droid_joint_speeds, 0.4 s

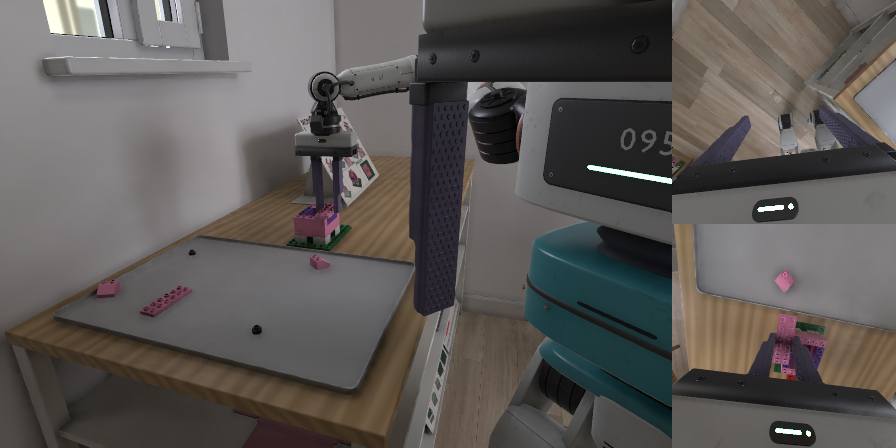R joints 62 129 -70 108 -74 83 -62, 167 -609 103, 0 1 -100, 68 -74 0, 31. L joints 113 27 -81 91 -68 108 -111, 428 104 263, 0 0 -100, 0 -100 0, 128. Torso joints 279. Base. Camera 582 201 386, -44 -83 -34, -88 48 -3

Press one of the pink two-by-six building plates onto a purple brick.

[0.00, -0.07, -0.12, -0.36, 0.00, -0.02, -0.24, 0.99, 0.00, 0.00, 0.00, 0.00, 0.00, 0.00, 0.00, 0.00, 0.001, 0.000, 0.000, 0.000]
